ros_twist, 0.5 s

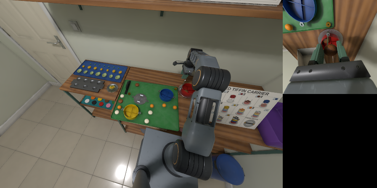R 645 -12 194, 1 0 -100, 99 14 1, 39. Base. Head 14 55. Camera 9 184 744, 55 14 -82, 25 -97 0

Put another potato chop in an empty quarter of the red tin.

twist: {linear: {x: 0.026, y: -0.166, z: -0.011}, angular: {x: -0.02, y: 0.01, z: 0.98}}
gripper: {position: 0.036}
cmd_vel: {linear: {x: 0.000, y: 0.000}, angular: {z: 0.000}}
head: {pan: 0.00, tilt: 0.00}
